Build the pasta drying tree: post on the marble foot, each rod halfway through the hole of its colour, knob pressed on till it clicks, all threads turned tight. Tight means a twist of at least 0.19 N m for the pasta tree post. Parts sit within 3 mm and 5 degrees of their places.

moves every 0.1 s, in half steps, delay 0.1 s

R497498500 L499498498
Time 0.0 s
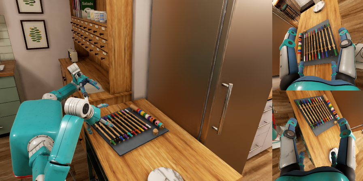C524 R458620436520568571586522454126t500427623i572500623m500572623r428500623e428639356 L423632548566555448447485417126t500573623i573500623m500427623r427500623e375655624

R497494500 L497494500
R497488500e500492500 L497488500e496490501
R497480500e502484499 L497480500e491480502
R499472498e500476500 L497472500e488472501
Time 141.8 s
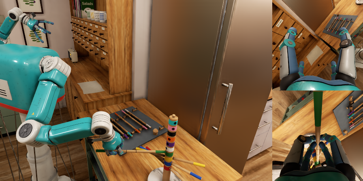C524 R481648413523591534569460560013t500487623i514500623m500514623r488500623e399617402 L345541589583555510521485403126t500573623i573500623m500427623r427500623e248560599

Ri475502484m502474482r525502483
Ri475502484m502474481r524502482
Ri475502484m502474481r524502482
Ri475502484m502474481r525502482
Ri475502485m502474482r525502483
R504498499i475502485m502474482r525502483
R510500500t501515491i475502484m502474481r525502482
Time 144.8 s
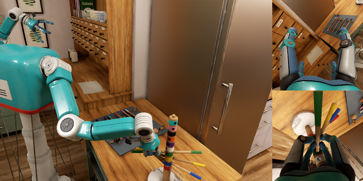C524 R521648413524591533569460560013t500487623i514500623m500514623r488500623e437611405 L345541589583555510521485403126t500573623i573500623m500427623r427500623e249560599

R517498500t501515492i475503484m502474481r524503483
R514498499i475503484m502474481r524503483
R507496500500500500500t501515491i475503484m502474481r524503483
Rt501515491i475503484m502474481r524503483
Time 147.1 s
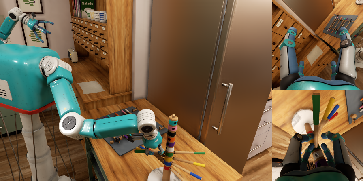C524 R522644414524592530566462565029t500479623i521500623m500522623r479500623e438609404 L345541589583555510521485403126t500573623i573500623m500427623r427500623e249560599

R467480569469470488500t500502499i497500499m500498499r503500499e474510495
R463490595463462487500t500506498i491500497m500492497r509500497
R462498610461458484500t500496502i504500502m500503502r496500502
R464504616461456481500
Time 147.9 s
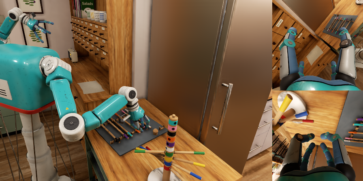C524 R508645458537593502505496600027t500480623i520500623m500520623r481500623e439611407 L345541589583555510521485403126t500573623i573500623m500427623r427500623e248560599

R485526614483448490500r499500500
R491530612488446497500
R495534611490444500500
R501536612494444505500
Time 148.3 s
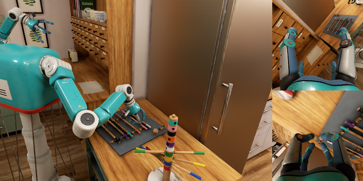C524 R506652483539592508465507593027t500480623i520500623m500520623r480500623e451612416 L345541589583555510521485403126t500573623i573500623m500427623r427500623e248560599

R507538610494444509500
R510542607495444514500
R511544606496444515500
R517546607499442518500
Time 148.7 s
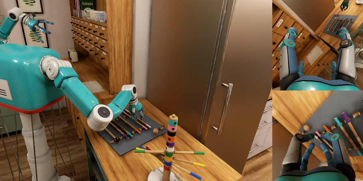C524 R507661504528595517433507574027t500480623i520500623m500520623r480500623e460613428 L345541589583555510522485403126t500573623i573500623m500427623r427500623e248560599

R520546605498442521500
R521546602499444523500
R521546599501446524500
R520546585501452522500
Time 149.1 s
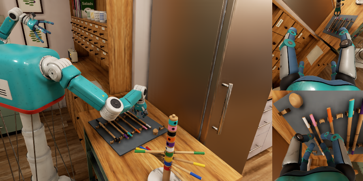C524 R511673530499598522407492535027t500480623i520500623m500520623r480500623e472614458 L345541589583555510522485403126t500573623i573500623m500427623r427500623e248560599

R520546570502460516500
R514544552501472512500
R507540532500482507500
R502532513500490503500
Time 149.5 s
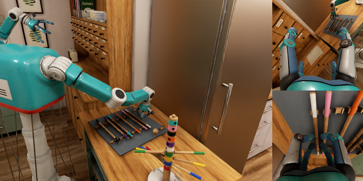C524 R514683542484597521403481513027t500480623i520500623m500520623r480500623e473613481 L345541589583555510522485404126t500573623i573500623m500427623r427500623e248560599

R501520502
R502510499
R500502497500500500500
hold
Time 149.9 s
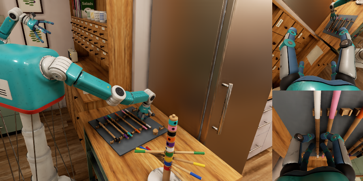C524 R514686543484597520402481511027t500480623i520500623m500520623r480500623e472613485 L345541589583555510521485403126t500573623i573500623m500427623r427500623e248560599

hold
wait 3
R499504498
R499512498
R500522500499500498500
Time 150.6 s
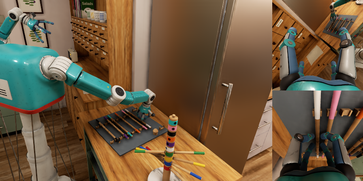C524 R514687543483597520402481511027t500480623i520500623m500520623r480500623e472613486 L345541589583555510521485403126t500573623i573500623m500427623r427500623e248560599

R500526500
R499524498499498498500
R499516498
R500506500499500498500
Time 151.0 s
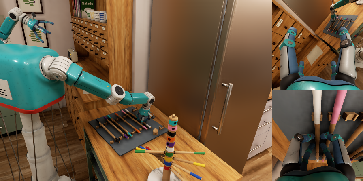C524 R514692543484597519402482510027t500480623i520500623m500520623r480500623e470613490 L345541589583555510521485403126t500573623i573500623m500427623r427500623e248560599

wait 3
Ri501500501
hold
Ri502500501
hold
Rt500505500i496500500m500497500r504500500
Rt500506500i495500500m500496501
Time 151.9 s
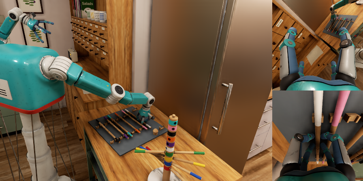C524 R515693543485597518402483510026t500480623i519500623m500520623r480500623e470613491 L345541589583555510521485403126t500573623i573500623m500427623r427500623e248560599

Rt500506500i494500500r504500501
Rt500506499i494500499m500495500r505500500
Rt500500499i499500499m500494499r505500500
Rm500494499r506500499
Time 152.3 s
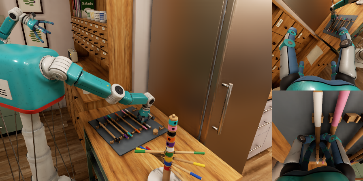C524 R514693543485597519402483510017t500485624i516500624m500515624r485500624e470613491 L345541589583555510521485403126t500573623i573500623m500427623r427500623e248560599

Rt500505498i493500497m500495498r505500498
Rt500513494i483500491m500486492r514500492
Rt500519490i474500485m500478485r522500485
Rt500519489i473500483m500476484r524500484
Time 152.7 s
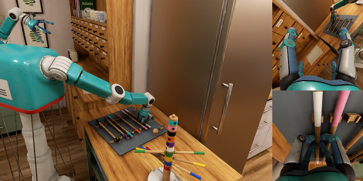C524 R514693543485597519402483510013t500486623i514500623m500513623r487500623e470613491 L345541589583555510521485403126t500573623i573500623m500427623r427500623e248560599

hold
Ri475500484
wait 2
R499490498
R499480498
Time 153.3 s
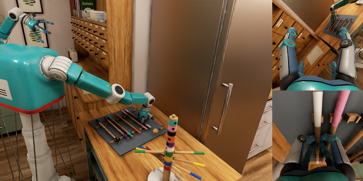C524 R514693543485597519402483510013t500487623i514500623m500513623r487500623e470613490 L345541589583555510521485403126t500573623i573500623m500427623r427500623e248560599

R500466493502502499500
R500450487502506496500
R500432473502514493500e511508414
R496418461503520490500
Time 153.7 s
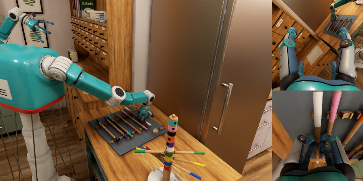C524 R515685541488597520402485514013t500487623i514500623m500513623r487500623e473614477 L345541589583555510521485403126t500573623i573500623m500427623r427500623e248560599

R494406448502524486500
R493398440504530485500
R493398433505534484500
R490400430505536484500e495470402
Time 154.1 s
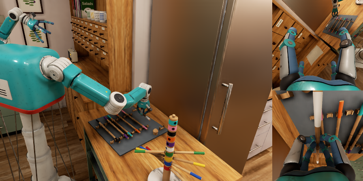C524 R514665529503597523406495534013t500487623i514500623m500513623r487500623e474609452 L345541589583555510521485403126t500573623i573500623m500427623r427500623e248560599

R491402427504538485500
R490406423504540485500
R490416416502544486500
R488424410503546488500i475499485m501476484r523499484
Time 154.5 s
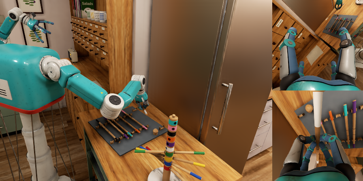C524 R513645513522595522420504560013t500487623i514500623m500513623r487500623e471602433 L345541589583555510521485403126t500573623i573500623m500427623r427500623e248560599

R486436404503548490500
R484450398504550492500
R482464391505552494500i475499484m501476484r523499484
R480476385504554495500i475499484m501476484r523499484
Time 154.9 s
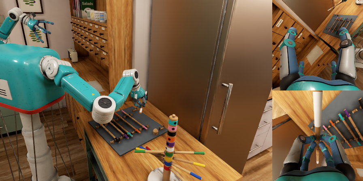C524 R510632491536592514448507585013t500487623i514500623m500513623r487500623e461600417 L345541589583555510521485403126t500573623i573500623m500427623r427500623e248560599

R476486383505556496500i475499484m501476484r523499484
R471492384506556498500i475499484m501476484r523499484
R467496385504554499500i475499484m501476484r523499484
R465500386504554499500i475499484m501476484r523499484
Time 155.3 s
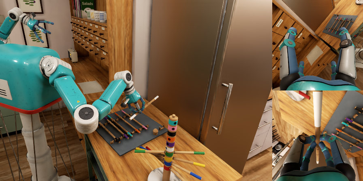C524 R504629466542591502487504599013t500487623i514500623m500513623r487500623e444605405 L345541589583555510521485403126t500573623i573500623m500427623r427500623e248560599

R462504389504552499500i475499484m501476484r523499484
R459506388503548500500i475498484m501476484r523499484
R455510389498542501500i475498484m501476484r523498484
R452514391497534502500i475498484m501476484r523498484e406494470
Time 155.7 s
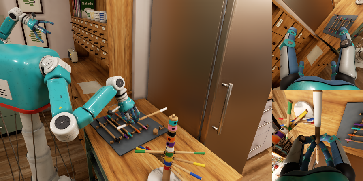C524 R496630441540591489524501597013t500487623i514500623m500513623r487500623e424608398 L345541589583555510521485403126t500573623i573500623m500427623r427500623e248560599

R450516393494526502500i475498484m501476484r523498484e403486473
R450518395494518502500i475498484m501476484r523498484e400500489
R447520398494510502500i475498484m501476484r523498484e396514507
R444522397497506502500i475498484m501476484r523498484e398528523
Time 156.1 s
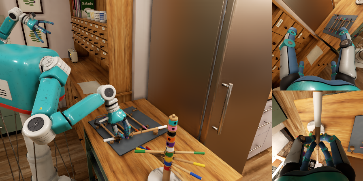C524 R486634420536591479540505591013t500487623i514500623m500513623r487500623e408607395 L345541589583555510521485403126t500573623i573500623m500427623r427500623e249560599

R450522403498502501500i475498484m501476484r523498484e412532533
R457522412i475498484m501476484r523498484e433538540
R472518431i475498484m501476484r523498484e457536537
R487514455i475498484m502476484r523498484e478522521
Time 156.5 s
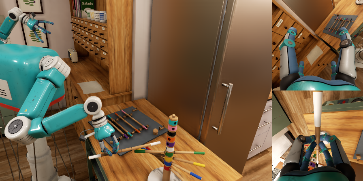C524 R475639399535591477542506590013t500487623i514500623m500513623r487500623e388613402 L345541589583555510521485403126t500573623i573500623m500427623r427500623e249560599

R499506476i475498484m502476484r524498484e495508506
R507500492i475498484m502476484r524498484
R507498500i475498484m502476484r523498484
R504498502i475498484m502476484r523498484
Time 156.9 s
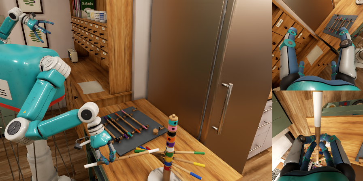C524 R474641393535591477542507590013t500487623i514500623m500513623r487500623e387616404 L345541589583555510521485403126t500573623i573500623m500427623r427500623e248560599

Ri475498484m502476484r524498484
Ri475498484m502476484r524498484
Ri475498484m502476484r524498484
Ri475498484m502476484r524498484
Ri475498484m502476484r524498484
R506496501i475498484m502476484r524498484
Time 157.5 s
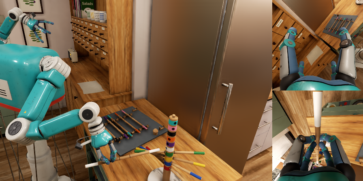C524 R474641393535591477542507590013t500487623i514500623m500513623r487500623e387616404 L345541589583555510521485403126t500573623i573500623m500427623r427500623e248560599

R512494503i475498484m502476484r524498484
R516494505i475498484m502476484r524498484
R516494505500500503500i475497485m502476484r524498484
R512496503i475497485m502476484r524497484
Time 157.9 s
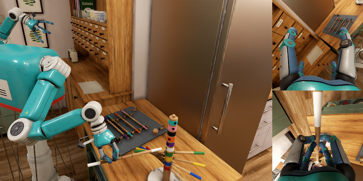C524 R477641394534591477542507590013t500487623i514500623m500513623r487500623e391616403 L345541589583555510521485403126t500573623i573500623m500427623r427500623e248560599

R510498503i475497484m502476484r524497484
Ri475497484m502476484r524497484
R503498500i475497484m502476484r524497484
Ri475497484m502476484r524497484
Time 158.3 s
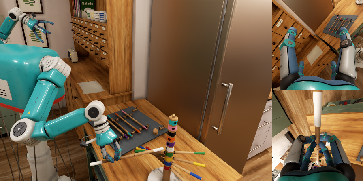C524 R479641394534591477542507590013t500487623i514500623m500513623r487500623e393616402 L345541589583555510521485403126t500573623i573500623m500427623r427500623e248560599

Ri475497484m502476484r524497484
Ri475497484m502476484r524497484
Ri475497484m502476484r523497484
Ri475497484m502476484r523497484
Ri475497484m502476484r523497484
Ri475497484m502476484r523497484
R503498500i475497484m502476484r523497484
R508500501i475497484m502476484r523497484
R515500504t501517490i475497484m502476484r523497484
R519498506t501517490i475497484m502476484r523497484
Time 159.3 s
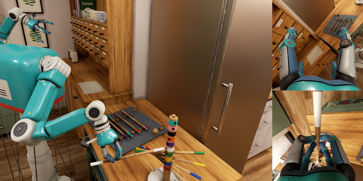C524 R479641394534591477542507590013t500487623i514500623m500513623r487500623e394616402 L345541589583555510521485403126t500573623i573500623m500427623r427500623e248560599

R516498505t501517490i475497484m502476484r523497484
R514498505t501517490i475497484m502476484r523497484
Rt501517490i475497484m502476484r523497484
Rt501517490i475497484m502476484r523497484
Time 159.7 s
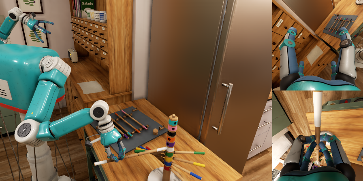C524 R483641395534591477542508590013t500487623i514500623m500513623r487500623e398616402 L345541589583555510521485403126t500573623i573500623m500427623r427500623e248560599

Rt501517490i475497484m502476484r523497484
Rt501517490i475497484m502476484r523497484
Rt501517490i475497484m502476484r523497484
Rt501517490i475497484m502476484r523497484
R500498500t501517490i475497484m502476484r523497484
R504498502t501517490i475497484m502476484r523497484
R510498503t501517490i475497484m503476484r523497484
R522498506t501517490i475497484m503476484r523497484
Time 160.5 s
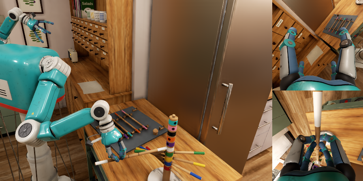C524 R484641396534591477542508590013t500487623i514500623m500513623r487500623e399616402 L345541589583555510521485403126t500573623i573500623m500427623r427500623e248560599

R536496511t501517490i475497484m503476484r523497484
R549496516t501517490i475497484m503476484r523497484
R561498519t501517490i475497484m503476484r523497484
R568498522t501517490i475497484m503476484r523497484
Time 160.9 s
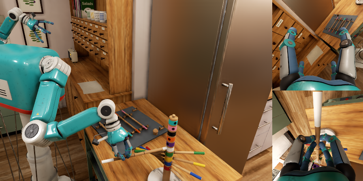C524 R493641398534591477542508590013t500487623i514500623m500513623r487500623e410617402 L345541589583554510521485403126t500573623i573500623m500427623r427500623e248560599

R569498523t501517490i475497484m503476484r523497484
R569498523t501517490i475497484m503476484r523497484
R569498523t501517490i475497484m503476484r523497484e566484506
R567498523t501517490i475497484m503476484r523497484e562472499
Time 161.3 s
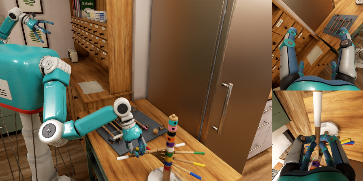C524 R508641403533591476542508590013t500487623i514500623m500513623r487500623e425615403 L345541589583555510521485403126t500573623i573500623m500427623r427500623e248560599

R563498521t501517490i475497484m503477484r523497484e558476504
R549498516t501517490i475497484m503477484r523497485
R533498511t501517490i475497484m503477484r523497485
R515498506t501517490i475496484m503477484r523497485
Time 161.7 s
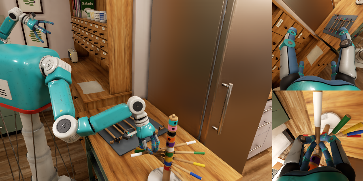C524 R520641407533591476542508590013t500487623i514500623m500513623r487500623e435612405 L345541589583555510521485403126t500573623i573500623m500427623r427500623e248560599

Rt501517490i475496484m503477485r523496485
Rt501517490i475496484m503477485r523496485
Rt501517490i475496484m503477485r523496485
Rt501517490i475496484m503477485r523496485
Rt501517490i475496484m503477485r523496485
Rt501517490i475496484m503477485r523496485
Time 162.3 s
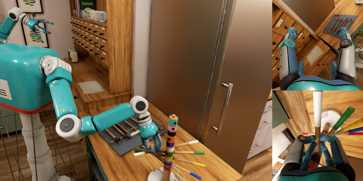C524 R521641408534591476542508590013t500487623i514500623m500513623r487500623e435612405 L345541589583555510521485403126t500573623i573500623m500427623r427500623e248560599

Rt501517490i475496484m503477485r523496485
Rt501517490i475496484m503477485r523496485
R506498501t501517490i475496484m503477485r523496485
R511498502t501517490i475496484m503477485r523496485
R515498504t501517490i475496484m503477485r523496485
R514498505t501517490i475496484m503477485r523496485
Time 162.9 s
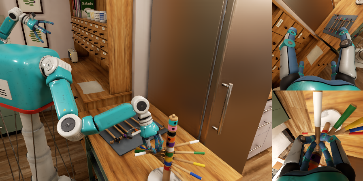C524 R523641408534591476542508590013t500487623i514500623m500513623r487500623e437611406 L345541589583555510521485403126t500573623i573500623m500427623r427500623e248560599

Rt501517490i475496484m503477485r523496485
R503498500t501517490i475496484m503477485r523496485
Rt501517490i475496484m503477485r523496485
Rt501517490i475496484m503477485r523496485
Rt501514493i479498488m502481489r519498489
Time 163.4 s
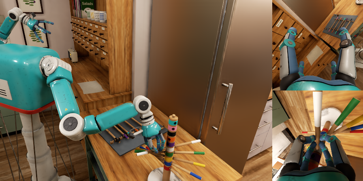C524 R524641409534591476542508590013t500487623i514500623m500513623r487500623e438611406 L345541589583555510521485403126t500573623i573500623m500427623r427500623e248560599

Rt500505497i492499496m501492496r508499496
R499498498t500499500i501500500m500501500r499500500
Rt500498500i502500500m500502500r498500500
Rt500497500i503500500m500503500r497500500
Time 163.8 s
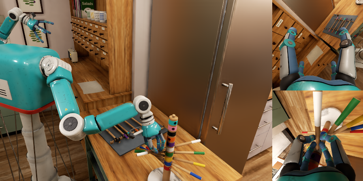C524 R524641409534591476542508590017t500485623i516500624m500514623r486500623e438611406 L345541589583555510521485403126t500573623i573500623m500427623r427500623e248560599

Rt500497500i503500500m500504500r496500500
Rt500490499i510500499m500511500r488500500
Rr490500500
Rt500493500i507500500
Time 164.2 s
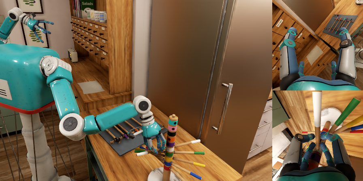C524 R524641408534591476542508590032t500477623i523500623m500522623r478500623e438611406 L345541589583555510521485403126t500573623i573500623m500427623r427500623e248560599

hold
Rm500501500
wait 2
R497492502t500505500i494500500m500496500r504500500
R493484508500498500500
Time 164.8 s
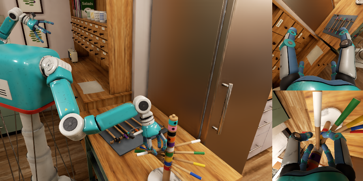C524 R524641409534591476542508590037t500475623i525500623m500525623r475500623e438611406 L345541589583555510521485403126t500573623i573500623m500427623r427500623e248560599

R485476521501492502500t500505500m500496500r504500500
R477472537503482500500t500502499i496500498m500497499r503500499
R464476559501470502500t500508497i488500495m500488496r511500496
R454484582498460501500t500503499i496500498m500496499r503500499
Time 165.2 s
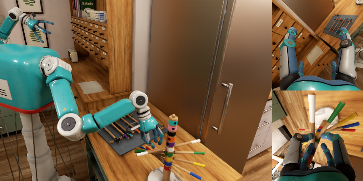C524 R519636417536592482530507595026t500480622i518500622m500520622r480500622e436611405 L345541589583555510521485403126t500573623i573500623m500427623r427500623e248560599

R451496599497452502500t500507497i490500496m500490496r510500496
R450508607494448502500t500497502i506500503m500504503r496500503
R449518610491446502500t500496502m500505503
R449524610488448501500m500506503r494500503
